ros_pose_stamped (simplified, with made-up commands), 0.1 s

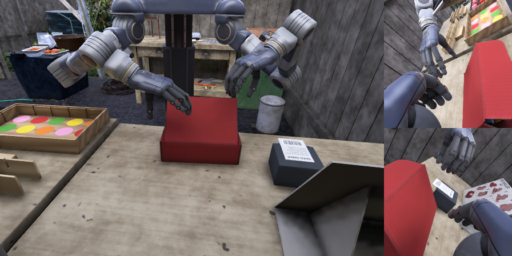R 513 -53 175, 2 28 -96, 19 94 28, 96, tips 15 -12 123, 21 105 125, 4 106 126, -13 107 121, -27 102 104. L 472 160 218, 8 -21 -98, -23 95 -22, 56, tips 15 -11 124, 21 -82 125, 4 -82 125, -12 -83 121, -27 -84 109. Base. Camera 1084 -46 445, -87 9 -49, 9 100 2
right_pose: {position: {x: 0.5126, y: -0.0532, z: 0.1754}, orientation: {x: -0.097, y: -0.985, z: -0.144, w: 0.003}}
right_gripper: {position: 0.0960}
right_thumb: {thumb_x: 0.0151, thumb_y: -0.0122, thumb_z: 0.1230}
right_index: {index_x: 0.0207, index_y: 0.1045, index_z: 0.1246}
right_middle: {middle_x: 0.0037, middle_y: 0.1065, middle_z: 0.1257}
right_ring: {ring_x: -0.0128, ring_y: 0.1068, ring_z: 0.1213}
right_little: {little_x: -0.0270, little_y: 0.1015, little_z: 0.1037}
left_pose: {position: {x: 0.4722, y: 0.1597, z: 0.2183}, orientation: {x: -0.117, y: 0.987, z: -0.108, w: 0.029}}
left_gripper: {position: 0.0560}
left_thumb: {thumb_x: 0.0146, thumb_y: -0.0109, thumb_z: 0.1243}
left_index: {index_x: 0.0207, index_y: -0.0817, index_z: 0.1252}
left_middle: {middle_x: 0.0038, middle_y: -0.0819, middle_z: 0.1253}
left_ring: {ring_x: -0.0123, ring_y: -0.0826, ring_z: 0.1215}
left_little: {little_x: -0.0274, little_y: -0.0844, little_z: 0.1089}
base: {forward: 0.0000, left: 0.0000, turn_left: 0.000}

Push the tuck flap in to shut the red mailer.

right_pose: {position: {x: 0.5413, y: -0.0513, z: 0.1816}, orientation: {x: -0.101, y: -0.986, z: -0.128, w: 0.030}}
right_thumb: {thumb_x: 0.0151, thumb_y: -0.0126, thumb_z: 0.1230}
right_index: {index_x: 0.0206, index_y: 0.1060, index_z: 0.1244}
right_middle: {middle_x: 0.0038, middle_y: 0.1067, middle_z: 0.1257}
right_ring: {ring_x: -0.0127, ring_y: 0.1070, ring_z: 0.1212}
right_little: {little_x: -0.0276, little_y: 0.1043, little_z: 0.1020}
left_pose: {position: {x: 0.4667, y: 0.1597, z: 0.2454}, orientation: {x: -0.204, y: 0.976, z: -0.070, w: 0.020}}
left_gripper: {position: 0.0557}
left_thumb: {thumb_x: 0.0145, thumb_y: -0.0112, thumb_z: 0.1245}
left_index: {index_x: 0.0207, index_y: -0.0820, index_z: 0.1252}
left_middle: {middle_x: 0.0038, middle_y: -0.0821, middle_z: 0.1253}
left_ring: {ring_x: -0.0123, ring_y: -0.0824, ring_z: 0.1215}
left_little: {little_x: -0.0274, little_y: -0.0845, little_z: 0.1089}
base: {forward: -0.0001, left: 0.0000, turn_left: 0.000}
